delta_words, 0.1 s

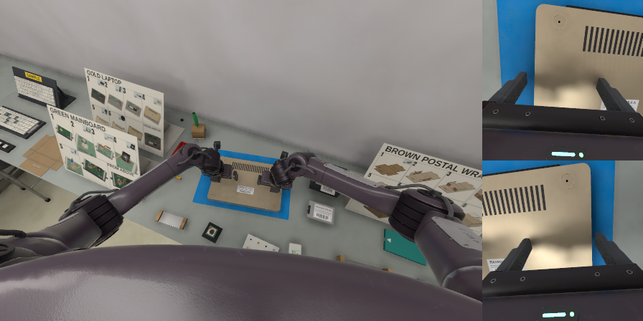R 129 775 355, -2 97 25, 98 7 -18, 100. L -80 775 397, 12 97 23, 98 -7 -19, 110. Base. Camera 813, 0 85 52, 100 0 0

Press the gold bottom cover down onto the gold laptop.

R down 4 tipaway 0 L down 4 near 1 close 10 B500500500
